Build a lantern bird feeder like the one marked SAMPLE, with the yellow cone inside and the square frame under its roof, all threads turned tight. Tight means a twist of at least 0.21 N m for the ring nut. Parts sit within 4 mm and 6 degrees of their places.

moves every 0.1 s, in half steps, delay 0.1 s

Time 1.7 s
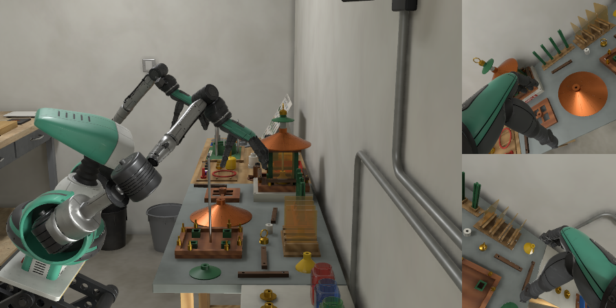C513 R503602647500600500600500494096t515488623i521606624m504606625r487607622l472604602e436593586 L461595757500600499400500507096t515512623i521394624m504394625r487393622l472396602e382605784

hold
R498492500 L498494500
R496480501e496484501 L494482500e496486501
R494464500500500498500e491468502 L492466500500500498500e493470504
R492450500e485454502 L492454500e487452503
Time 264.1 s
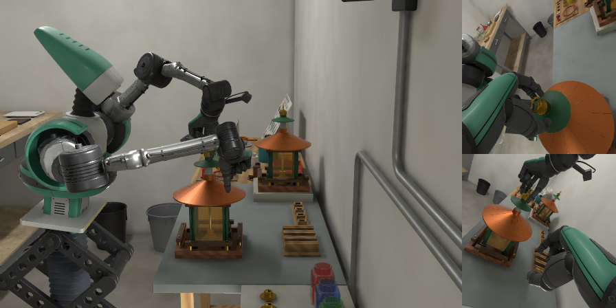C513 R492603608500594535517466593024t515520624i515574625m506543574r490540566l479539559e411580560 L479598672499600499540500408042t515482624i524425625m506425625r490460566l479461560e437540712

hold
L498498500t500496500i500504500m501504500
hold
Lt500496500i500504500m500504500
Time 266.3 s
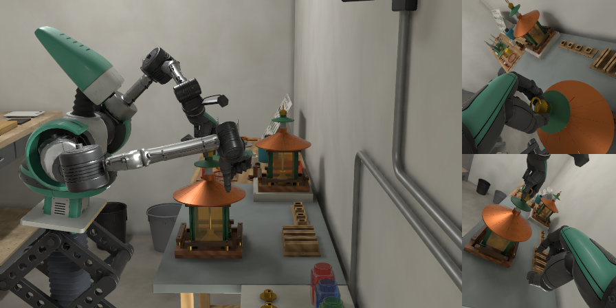C513 R493603609500594535517466593024t515520624i515574625m506543574r490540566l479539559e411580560 L479599672498600499450499413020t515472624i523436625m506438625r490460559l479460554e440538727

L500498500498608498500r500499498
L500498500498610498500t501491498l500499498
L500498498498610500500e504530604
L500498498498608500500r500499499l500499499
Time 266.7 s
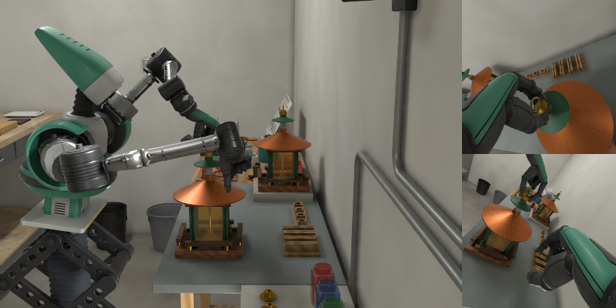C513 R493603609500594535517466593024t515520624i515574625m506543574r490540566l479539559e411580560 L479599672498600499402498479020t515472624i524436625m506438625r490459557l478459551e441539748

L498498498498608498500e506554594
L498498498500610498500t501494498i500505499m500503499r499499499
L498498498500608500500
L498498498498606500500t501494499r500499500l501500501
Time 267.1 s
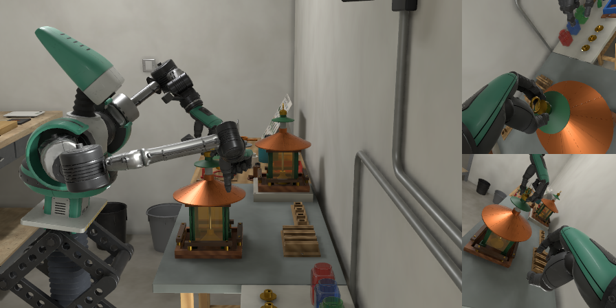C513 R493603609500594535517466593024t515520624i515574625m506543574r490540566l479539559e411580560 L479599672499600500418499557020t515472624i524436625m506437625r490458556l478458551e442550768

L498498500498606500500t501493499m500504499r500500501
L498498500498606500500t501491498e536576495
L498500500498608500500t501490497i499506498m500505498r500500499
L498500500498610500500l500500499
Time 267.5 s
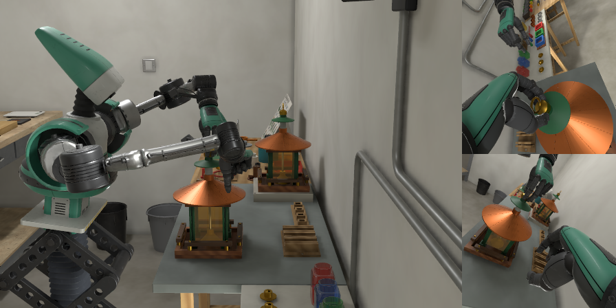C513 R493603608500594535517466593024t515520624i515574625m506543574r490540566l479539559e411580560 L479599671498600500483500599020t515472624i524436626m506438625r490458557l479458552e448567773

L498500500498612498500t501491498e542534429
L498500500498612498500
L498498502500610498500e530506405
L498500502500610500500e520490398
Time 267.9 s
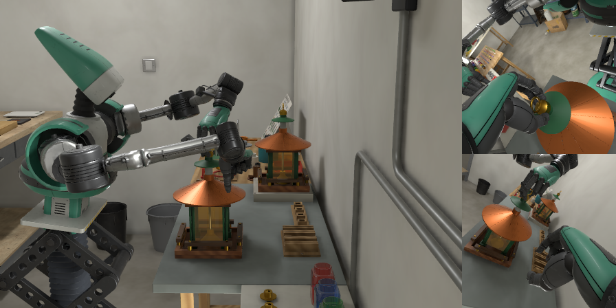C513 R493603608500594535517466593024t515520624i515574625m506543574r490540566l479539559e411580560 L479599671499600499561502579020t516472624i524436625m506438625r490457556l478458551e457576759

L498500502500610498500
L498500502500606498500e498466406
Re502502500 L498500502500582500500e482426430
L498498502500558500500e469404445
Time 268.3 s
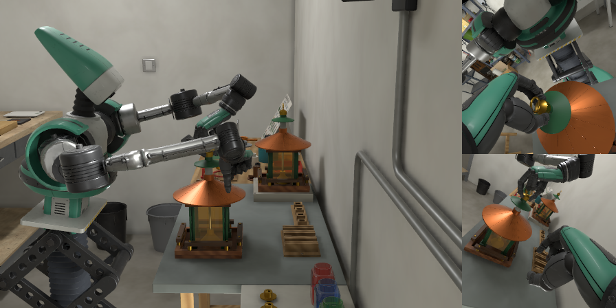C513 R493603608500594535517466593024t515520624i515574625m506543574r490540566l479539559e411580560 L479599671499600499599502512020t516472624i524436625m506438625r490457556l478458551e459572738

L498500502500550500500e453402445
L500500502500548500500e444410429
L500500502500536498500t500494499i499503500m500501500e451436445
L500500504500518498500t500499500i500500501m500499500
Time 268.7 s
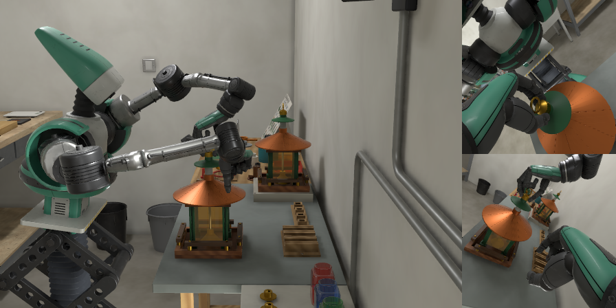C513 R493603608500594535517466593024t515520624i515574625m506543574r490540566l479539559e411581560 L479599671499600500597501475020t516472624i524436625m506438625r490457556l478458551e450552724

Lt500501500i500499500m500499500
Lt500501500i500498500m500498500
Lt500502500i500498499m500498500
Lt500502500i500497500m500497500
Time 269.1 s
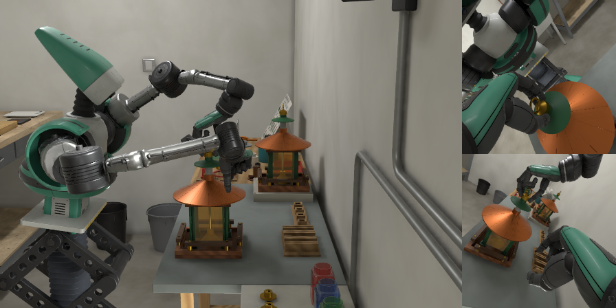C513 R493603609500594535517466593024t515520624i515574625m506543574r490540566l479539559e411581560 L479599672499600499596501471024t516474625i524435626m506436625r490457556l478458551e447549721

Lt500507500i500492500m500490500r500502502l500501501
Li500491500m500489500r500502506l500502505
Lt499505500m500492500r500500505l500501504
Lr500500503l501502504
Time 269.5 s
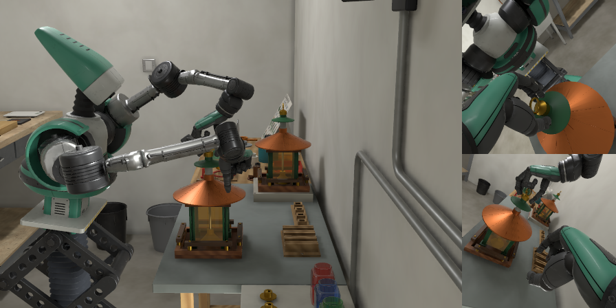C513 R493603608500594535517466593024t515520624i515574625m506543574r490540566l479539559e411581560 L479599672499600500596501471039t516480625i524426625m506426625r490459560l478460554e447549721

Lr500500502l501501504
Lr500500502l501501504
L500498498500478500500r500500502
L500498498500436500500r500500502
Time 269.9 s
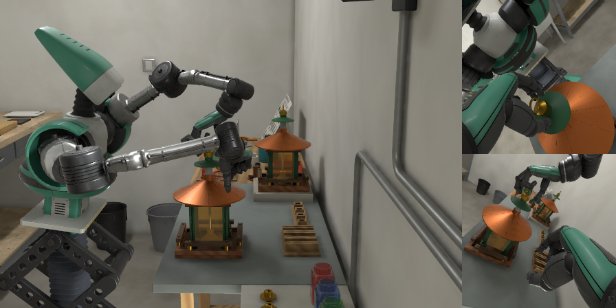C513 R493603608500594535517466593024t515520624i515574625m506543574r490540566l479539559e411581560 L479599671499600500596501473042t515482625i524425625m506425625r490459563l479461558e448549721

L500500500500404500500r500500502
L500500504500392502500r500500502e523524617
L498498504500388502500e513530628
L498496502500388500500r500501501e503534624
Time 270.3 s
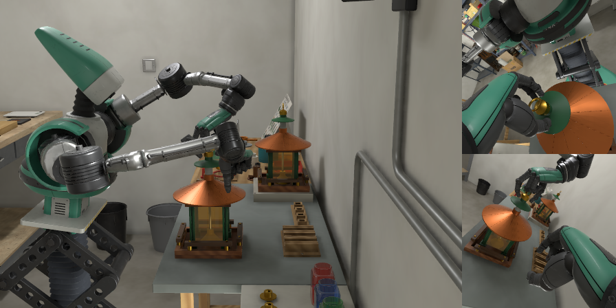C513 R493603608500594535517466593024t515520624i515574625m506543574r490540566l479539559e411581560 L479599671499600500591501542042t515482625i524425625m506424625r490459565l479461559e451552738

L498496500500388500500e489534618
L500496500500388500500e480530606
L500498500500388500500
L498496498500390498500
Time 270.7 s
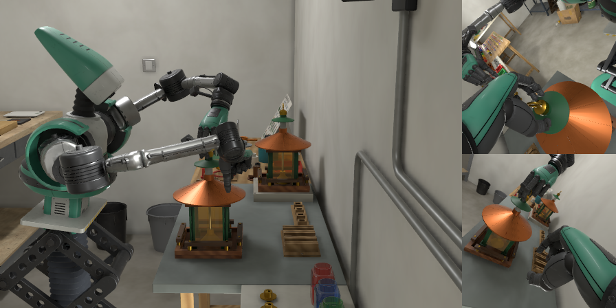C513 R493603608500594535517466592024t515520624i515574625m506543574r490540566l479539559e411581560 L479599671498600501529500596042t515482625i524425625m506424625r490460566l479461559e449558763

L496498498500392498500
L496498498500396498500e430418510
L498498498500398498500
L498500498500400498500e419396448
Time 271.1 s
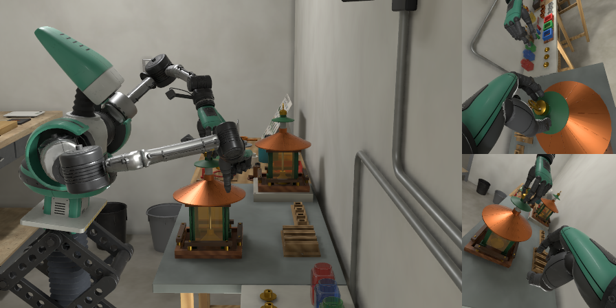C513 R493603609500594535517466593024t515520624i515574625m506543574r490540566l479539559e411581560 L479599671498600500452499588042t515482625i524425625m506424625r490460566l479461559e437546771

L500500500500398500500e428408428
L500498502502394500500e460440425
L500500502504392498500e500476428
L504498500502390498500e530500427
